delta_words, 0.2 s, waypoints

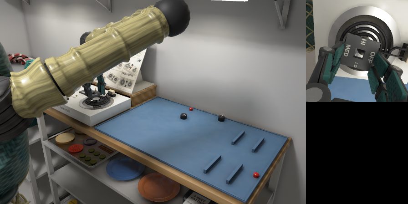R -269 461 1145, 0 100 0, 75 0 67, 56. Base. Camera 1444, 0 41 91, 100 0 0

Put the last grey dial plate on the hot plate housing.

R left 53 up 4 away 15 ccw 3 close 10 B500500500
